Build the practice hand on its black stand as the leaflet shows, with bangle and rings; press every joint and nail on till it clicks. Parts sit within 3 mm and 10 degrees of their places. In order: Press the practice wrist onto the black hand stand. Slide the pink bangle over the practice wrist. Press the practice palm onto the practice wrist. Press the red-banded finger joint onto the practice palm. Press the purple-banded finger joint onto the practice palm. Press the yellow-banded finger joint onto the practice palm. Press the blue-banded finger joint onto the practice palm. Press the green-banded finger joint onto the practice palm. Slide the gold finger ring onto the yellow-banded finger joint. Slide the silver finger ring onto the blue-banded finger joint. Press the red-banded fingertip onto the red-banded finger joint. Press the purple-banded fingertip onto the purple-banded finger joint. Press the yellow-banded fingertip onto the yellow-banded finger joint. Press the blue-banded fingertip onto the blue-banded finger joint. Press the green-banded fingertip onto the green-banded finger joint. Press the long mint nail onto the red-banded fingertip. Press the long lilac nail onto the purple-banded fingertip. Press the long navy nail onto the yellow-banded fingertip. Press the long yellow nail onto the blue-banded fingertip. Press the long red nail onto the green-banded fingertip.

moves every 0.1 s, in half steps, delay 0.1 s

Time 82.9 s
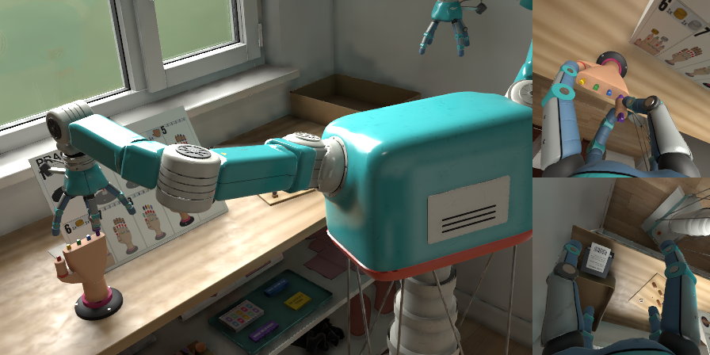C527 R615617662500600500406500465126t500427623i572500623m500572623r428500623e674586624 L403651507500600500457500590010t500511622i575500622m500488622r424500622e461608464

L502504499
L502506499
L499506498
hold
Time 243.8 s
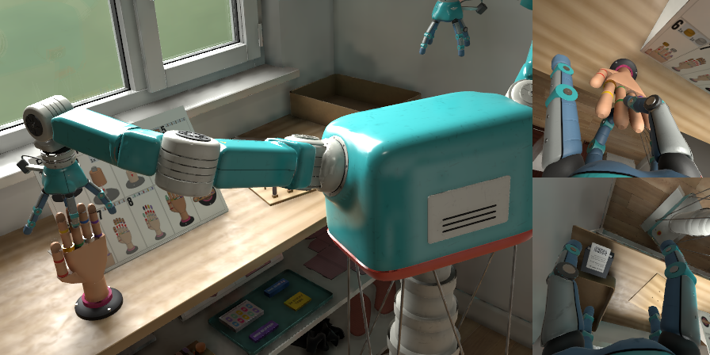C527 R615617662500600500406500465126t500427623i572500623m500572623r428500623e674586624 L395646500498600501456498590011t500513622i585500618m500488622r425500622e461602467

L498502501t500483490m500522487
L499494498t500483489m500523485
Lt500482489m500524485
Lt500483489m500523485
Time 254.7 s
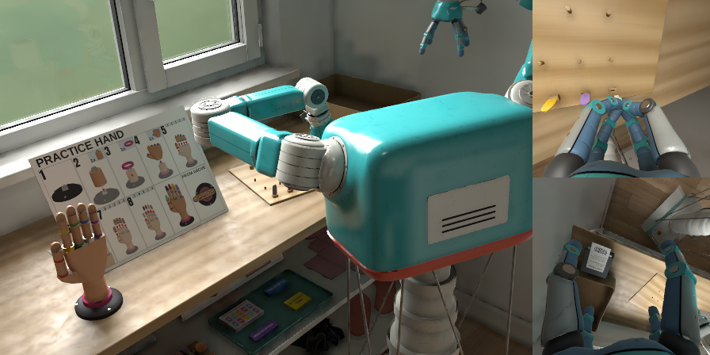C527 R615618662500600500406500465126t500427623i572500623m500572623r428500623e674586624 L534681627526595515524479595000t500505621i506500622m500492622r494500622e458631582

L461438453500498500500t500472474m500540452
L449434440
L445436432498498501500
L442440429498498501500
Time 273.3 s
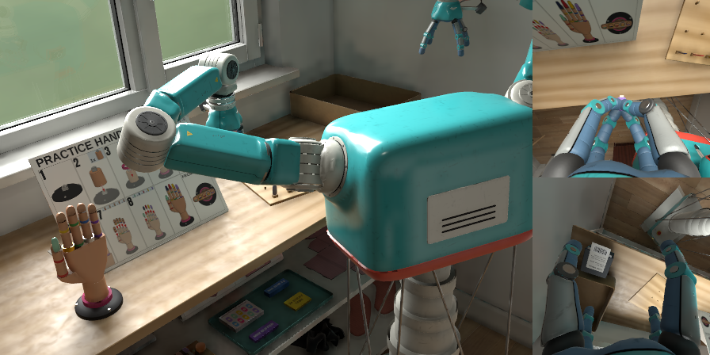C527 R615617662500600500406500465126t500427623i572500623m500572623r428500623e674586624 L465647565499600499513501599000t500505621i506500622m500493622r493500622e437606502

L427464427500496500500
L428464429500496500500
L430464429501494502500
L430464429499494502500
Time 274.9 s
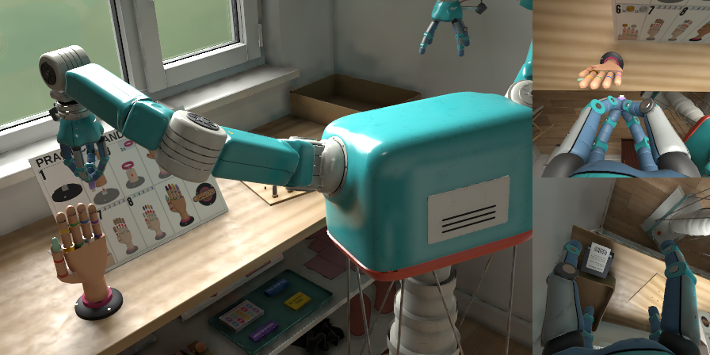C527 R615617662500600500406500465126t500427623i572500623m500572623r428500623e674586624 L405627506500600500501500600000t500505621i506500622m500493622r493500622e463596469

L497536497e501512489
L500528500
L500518500500498500500
L502508499
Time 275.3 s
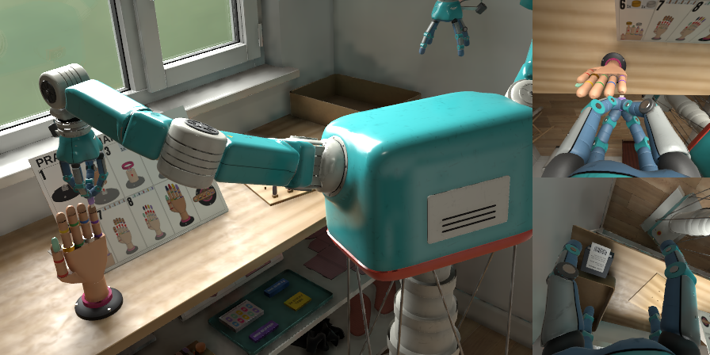C527 R615617662500600500406500465126t500427623i572500623m500572623r428500623e674586624 L404634506499600499501501600000t500505621i506500622m500493622r493500622e463598467

hold
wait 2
L500500500
L498502501
L498502501
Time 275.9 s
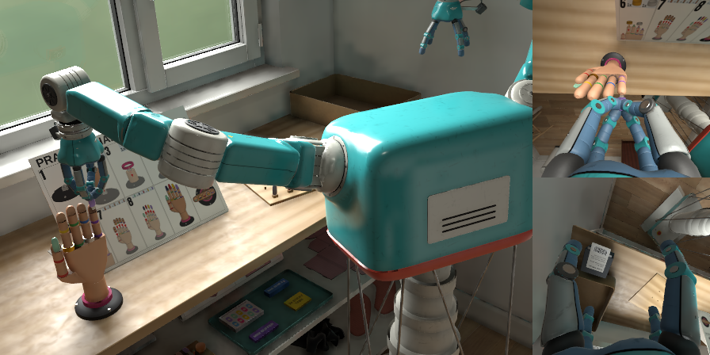C527 R615617662500600500406500465126t500427623i572500623m500572623r428500623e674586624 L404635506499600499500501600000t500505621i506500622m500493622r493500622e463598467

L499500502
L499502502
L498502501
L498502501
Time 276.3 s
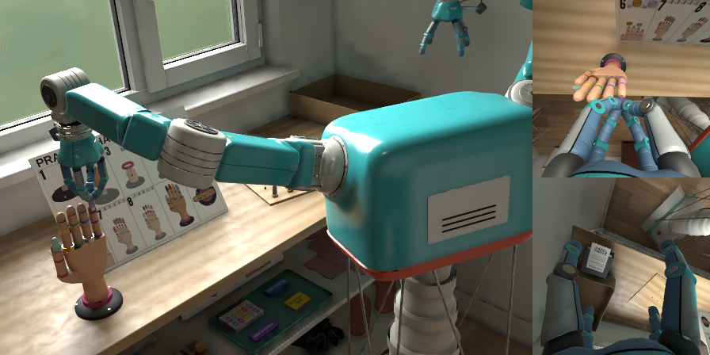C527 R615617662500600500406500465126t500427623i572500623m500572623r428500623e674586624 L404636506499600499500501600000t500505621i506500622m500493622r493500622e463598467

L498502501
hold
L500502500t499472475i461499452m499540452r539499454
L500502500
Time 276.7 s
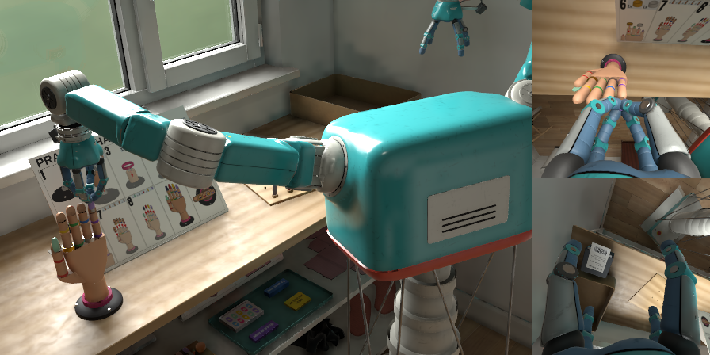C527 R615617662500600500406500465126t500427623i572500623m500572623r428500623e674586624 L403637506499600499500501600000t500505621i506500622m500493622r493500622e463598467

L500502500
L499502498
L499504498
hold
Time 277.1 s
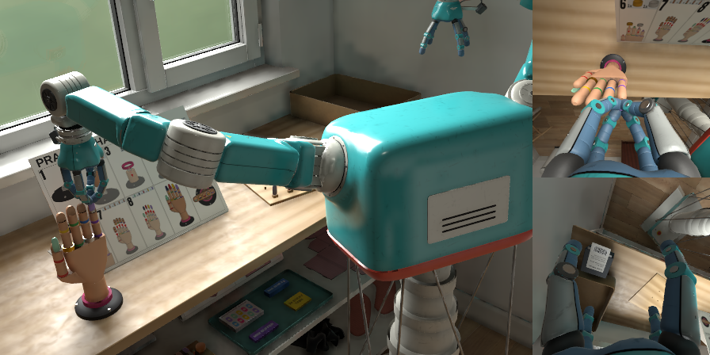C527 R615617662500600500406500465126t500427623i572500623m500572623r428500623e674586624 L403638506499600499500501600000t500506621i506500622m500493622r493500622e463598467

L502500499
hold
hold
L500502500
L499506498t499472475i461499452m499540452r539499454
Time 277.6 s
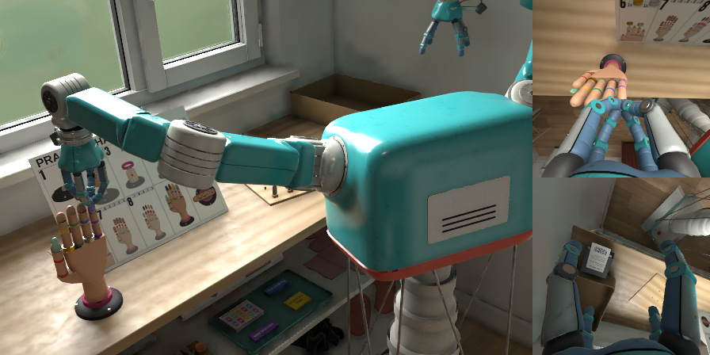C527 R615617662500600500406500465126t500427623i572500623m500572623r428500623e674586624 L403638506499600499500501600000t500506621i506500622m500493622r493500622e463598467

L499510498t499472475i461499452m499540452r539499454
L500514500t499472475i461499452m499540453r539499455
L500518500t499472475i461499452m499540452r539499455
L498522499t499472475i461499452m499540453r539499455
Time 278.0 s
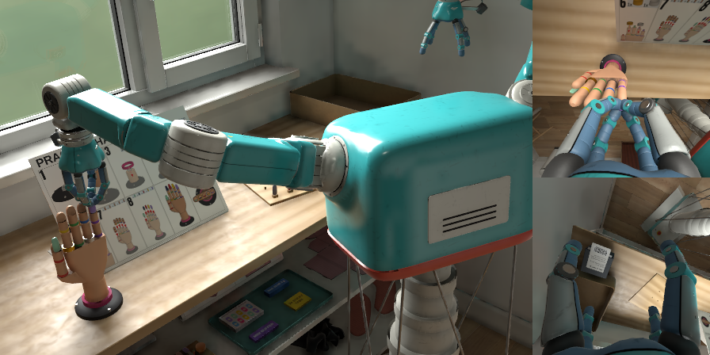C527 R616617662500600500406500465126t500427623i572500623m500572623r428500623e674586624 L404639506499600500500500600000t500506621i506500622m500493622r493500622e463599467

Lt500471472i461500454m500540454r540500454
L498518499
L498510499
L498504499
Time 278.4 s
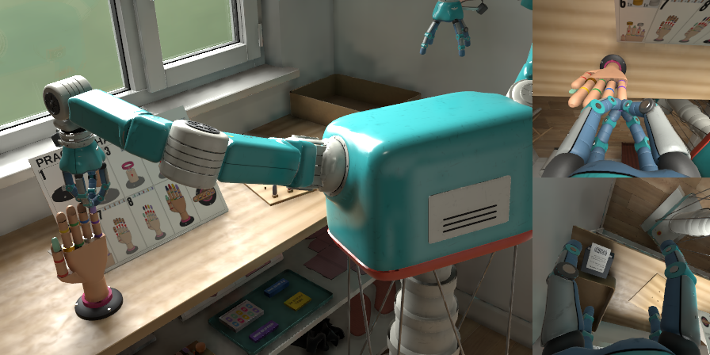C527 R616618662500600500406500465126t500427623i572500623m500572623r428500623e674586624 L404639506498600500500500600000t500505621i506500622m500493622r493500622e463599467

L498502499
hold
hold
L500500500t500483488i475500480m500526480r525500480
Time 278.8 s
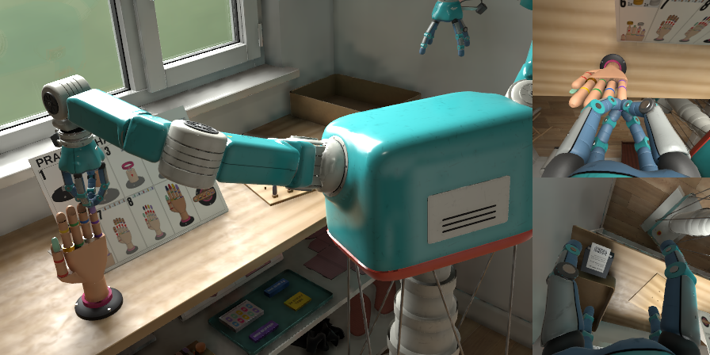C527 R615617662500600500406500465126t500427623i572500623m500572623r428500623e674586624 L404639506499600499500501600000t500505621i506500622m500493622r493500622e463598467

L500498500t500501500i499500500m500501500r501500500
Lt500501500i501500500m500499500r499500500
Lt500502500i502500500m500498500r498500500
Lt500503499i503500499m500497499r497500499
L499498498i503500499
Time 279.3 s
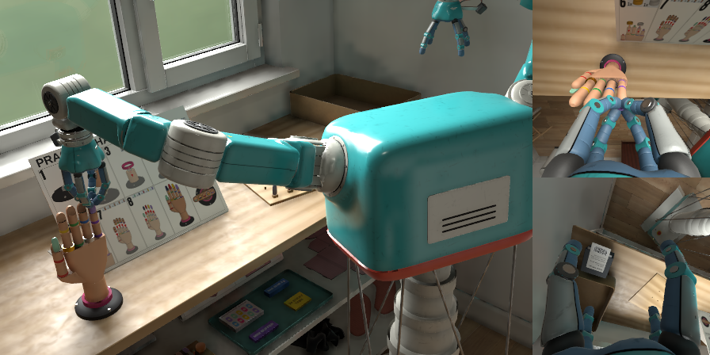C527 R615617662500600500406500465126t500427623i572500623m500572623r428500623e674586624 L404639506499600499500501600004t500508622i508500623m500490623r491500623e463598467

L499484498m500497499
L502470499i502500500m500498500
L508460506500502500500t500501501i503500501r498500501
L518458518t500502501i503500501m500498501r498500501
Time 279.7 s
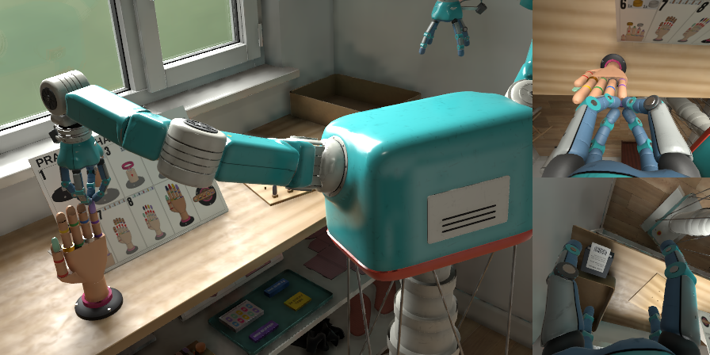C527 R615617662500600500406500465126t500427623i572500623m500572623r428500623e674586624 L404636506499600499500501600009t500511621i511500622m500488622r488500622e463598467

L537476541500502500500t500503502r498500501e499500502
L557498563500504500500t500503501i502500501r498500501e501504498
L567514574500506500500
L570524576500506500500
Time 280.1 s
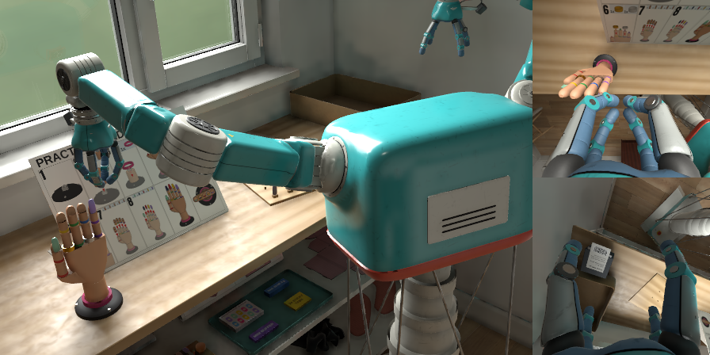C527 R615617662500600500406500465126t500427623i572500623m500572623r428500623e674586624 L411631515499600499502501600014t500513623i514500623m500486623r487500623e463597468

L569532574
L569534574501504498500
L567534574501506498500
L567534572502508499500e470506525
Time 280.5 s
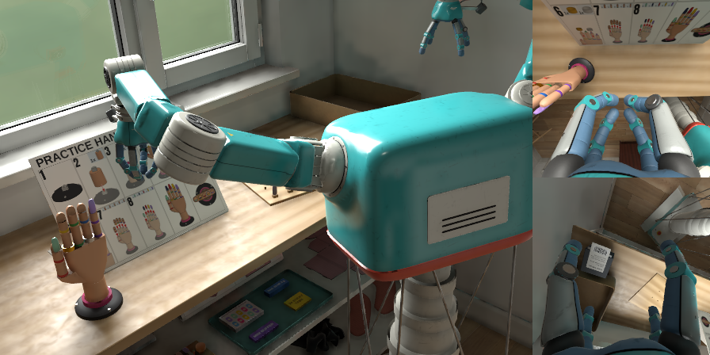C527 R615617662500600500406500465126t500427623i572500623m500572623r428500623e674586624 L427638532499600499506501600015t500514623i514500623m500486623r486500623e462597469

L567534572500508500500e461510532
L567534574500506500500
L567534574502506499500
L567534574502506499500
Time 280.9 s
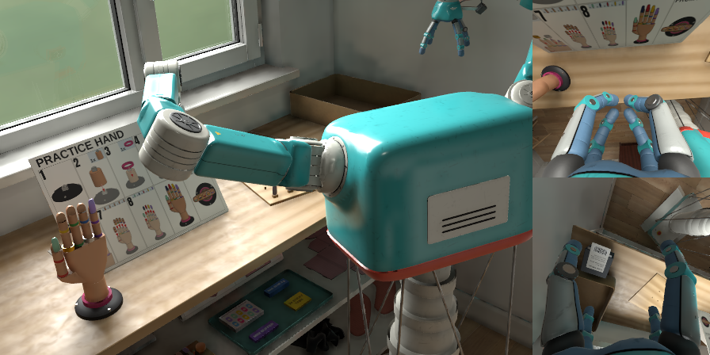C527 R615617662500600500406500465126t500427623i572500623m500572623r428500623e674586624 L441646548499600499512501599015t500514623i514500623m500486623r486500623e453598477

L567534572499506498500
L568536572499506498500
L567534572502506499500
L567534574502506499500
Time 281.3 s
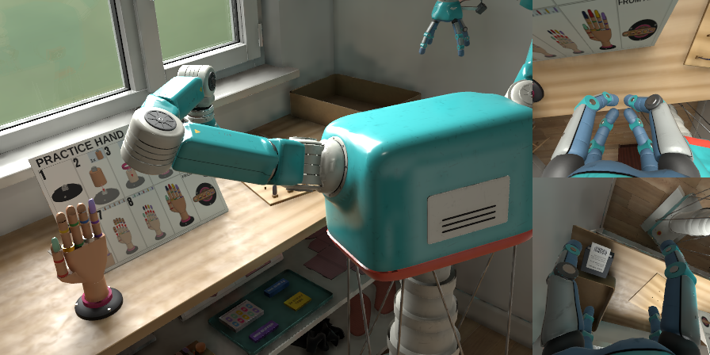C527 R615617662500600500406500465126t500427623i572500623m500572623r428500623e674586624 L456655564499600499516501599015t500514623i514500623m500486623r486500623e441603494

L567534574500506500500e460548622
L569534574500506500500e473548624
L568534572502506499500
L566538571502506499500
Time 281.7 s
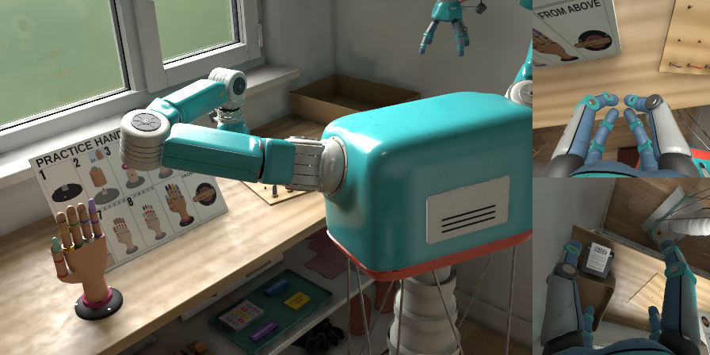C527 R615617662500600500406500465126t500427623i572500623m500572623r428500623e674586624 L471663581499600499521501598015t500514623i514500623m500486623r486500623e432614521

L564538569500504500500
L561540566500504500500
L551542556500504500500
L541540542502504499500
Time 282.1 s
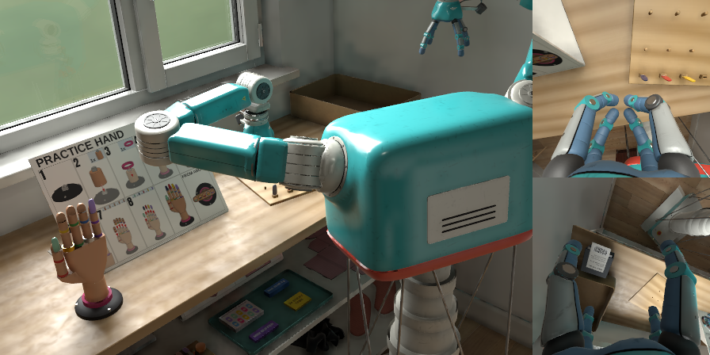C527 R615617662500600500406500465126t500427623i572500623m500572623r428500623e674586624 L485672596499600499525501597015t500514623i514500623m500486623r486500623e434624546

L529538529
L518536518502502499500
L506528507
L502518499
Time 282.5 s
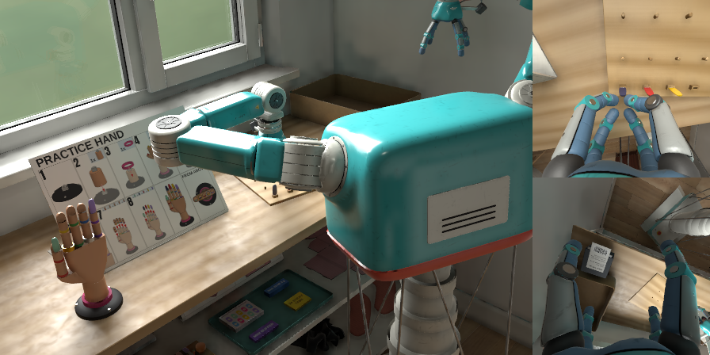C527 R615617662500600500406500465126t500427623i572500623m500572623r428500623e674586624 L492681604500600500527500596015t500514623i514500623m500486623r486500623e438631556

hold
hold
L499498498
hold
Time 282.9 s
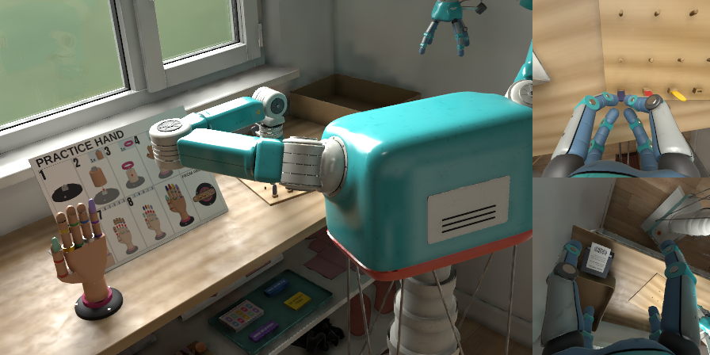C527 R615617662500600500406500465126t500427623i572500623m500572623r428500623e674586624 L493683604500600500527500596015t500514623i514500623m500486623r486500623e438633557

hold
L502504499
L502512499
L499516498
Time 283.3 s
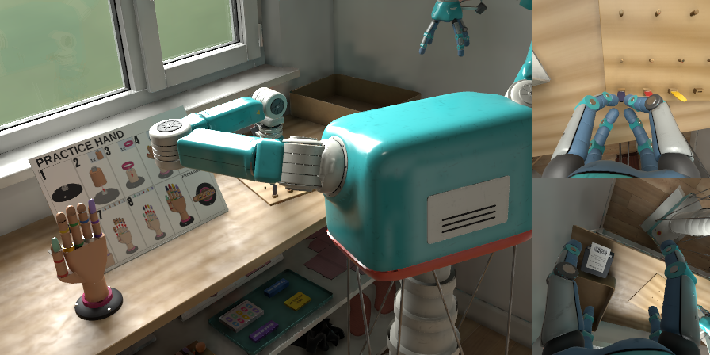C527 R615617662500600500406500465126t500427623i572500623m500572623r428500623e674586624 L492684604500600500527500596015t500514623i514500623m500486623r486500623e438633556

L499516498
L499510498
L502506499
hold
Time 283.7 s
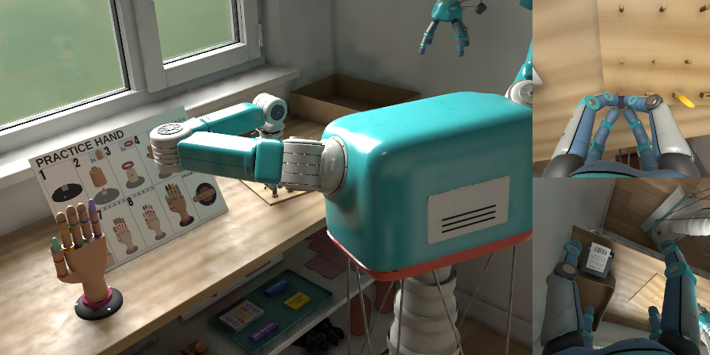C527 R615617662500600500406500465126t500427623i572500623m500572623r428500623e674586624 L492688604500600500527500596015t500514623i514500623m500486623r486500623e438635556

hold
hold
Lt500496500i495500500m500504500r505500500
hold
Lt500496501i495500500r505500500
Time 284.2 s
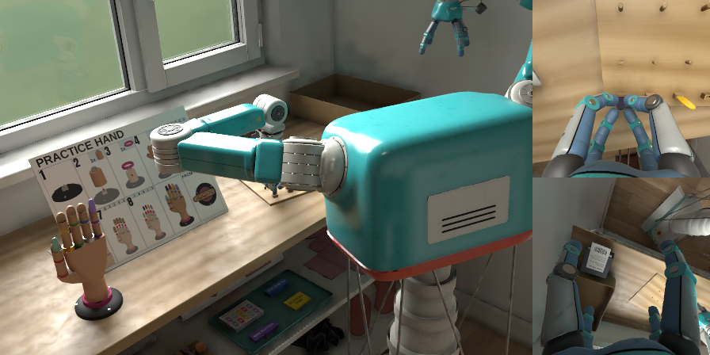C527 R615617662500600500406500465126t500427623i572500623m500572623r428500623e674586624 L493688604500600500527500596014t500514623i514500623m500486623r486500623e438635556

Lt500496501i495500500m500504501r506500500
Lt500495500i495500500m500504500r506500500
Lt500494500i494500500m500505500r506500500
L499498498t500492495i489500494m500511494r511500493
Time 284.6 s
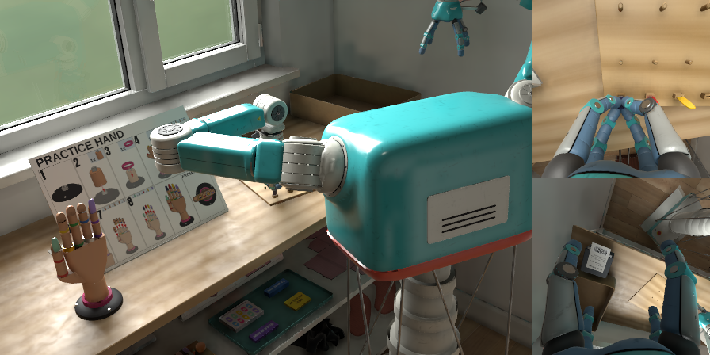C527 R615617662500600500406500465126t500427623i572500623m500572623r428500623e674586624 L493688604500600500527500596006t500509624i509500624m500490624r491500624e438635556

Lt500479484i471500476m500529477r530500475
Lt500469471i460500454m500540456r540500453
Lt500468469i460500450m500541451r541500449
L500490500m500540452
